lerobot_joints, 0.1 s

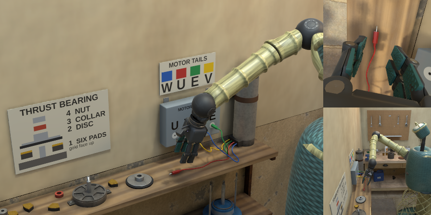R joints 125 26 56 118 -90 -56 17, 688 6 92, 34 7 -94, 89 -34 30, 49. Torso joints 607. Camera -548 1231 1014, 68 -62 -39, -67 -74 0
{"j1.pos": 125.3, "j2.pos": 26.0, "j3.pos": 56.2, "j4.pos": 117.7, "j5.pos": -89.7, "j6.pos": -56.2, "j7.pos": 17.3, "grip.pos": 44, "t1.pos": 606.6}

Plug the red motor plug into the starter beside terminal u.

{"j1.pos": 123.7, "j2.pos": 23.7, "j3.pos": 55.7, "j4.pos": 115.1, "j5.pos": -87.2, "j6.pos": -57.9, "j7.pos": 8.0, "grip.pos": 45, "t1.pos": 605.1}
